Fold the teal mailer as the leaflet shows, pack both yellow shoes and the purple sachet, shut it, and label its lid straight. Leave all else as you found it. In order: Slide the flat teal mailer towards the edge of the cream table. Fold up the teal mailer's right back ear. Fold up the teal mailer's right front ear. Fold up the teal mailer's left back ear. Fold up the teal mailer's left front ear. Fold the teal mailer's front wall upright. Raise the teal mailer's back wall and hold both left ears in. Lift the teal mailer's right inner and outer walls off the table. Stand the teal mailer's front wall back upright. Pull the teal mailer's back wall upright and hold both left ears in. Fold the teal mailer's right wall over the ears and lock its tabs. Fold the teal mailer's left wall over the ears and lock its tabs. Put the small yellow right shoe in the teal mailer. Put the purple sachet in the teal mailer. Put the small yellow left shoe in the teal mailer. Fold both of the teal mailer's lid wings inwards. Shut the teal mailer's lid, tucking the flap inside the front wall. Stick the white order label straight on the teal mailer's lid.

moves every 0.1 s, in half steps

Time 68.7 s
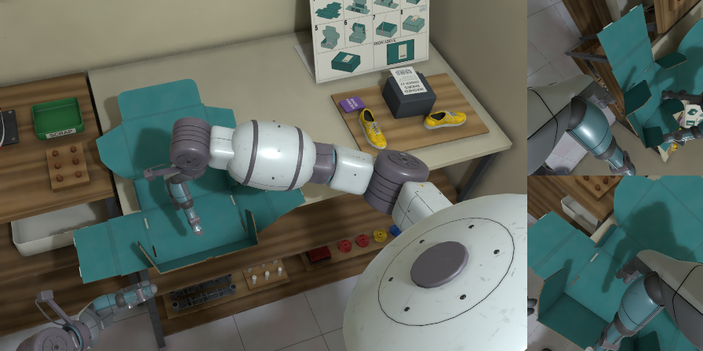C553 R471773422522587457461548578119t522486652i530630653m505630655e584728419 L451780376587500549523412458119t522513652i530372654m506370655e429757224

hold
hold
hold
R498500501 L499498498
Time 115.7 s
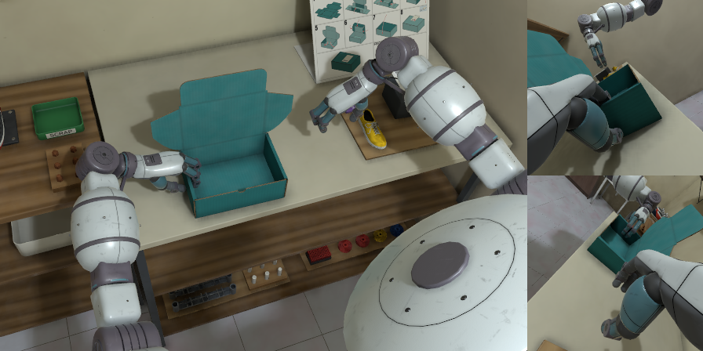C553 R569763497500598521406507468070t521513653i530603654m506603654e654730410 L466791456539591516416542465020t521459652i530419654m505418654e448765337

R599508560511496500500 L502492499t500517502i500487501m500489501
R599512560511496500500 L502488499t500515501i500488501m500489501
R591514556511496500500 L504470500t500513500i500488500m500490500
R582520549510496498500e516486498 L504448500500498500500t500510500i500491500m500492500
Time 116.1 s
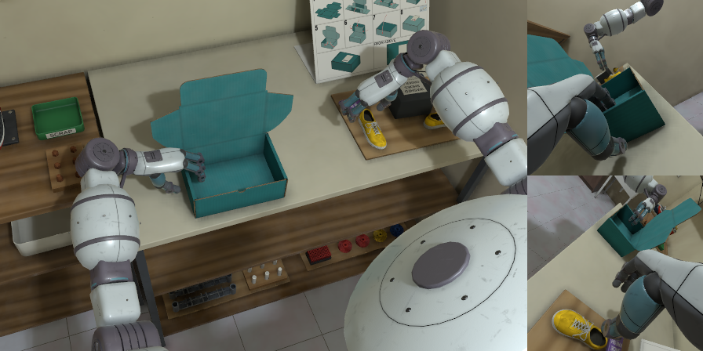C553 R587765508498596528407508465070t521513653i530603654m506603654e658728409 L466787456539591516416542465051t521476653i530405655m505405655e448765337

R564530537508498499500e512492497 L506430500499498503500i500496500m501496500
R545544525506498500500 L507424497499498503500
R526558516 L503426497499494498500i500501500
R514560509 L494438491500490494500
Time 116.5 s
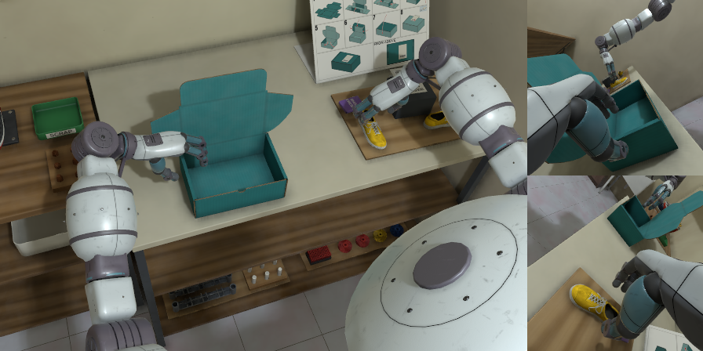C553 R598775515498595531407510464070t521513653i530603654m506603654e659728408 L467769456538591517418542462061t521482653i530401655m506401655e445763337

R506540504502500499500 L481456484501482487500
L469472476503476480500
R499498498 L462484470503474475500
L460488469502472473500
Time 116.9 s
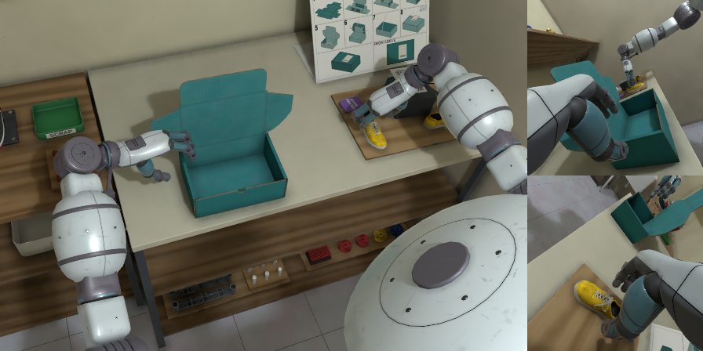C553 R599779515498595532407510464070t521513653i530603654m506603654e659730408 L462763452546586524430551451061t521482653i530401655m506401655e445768329

L460490471502470473500
L460490471503470475500
L460490471503470475500
R500500500 L460490469503470475500
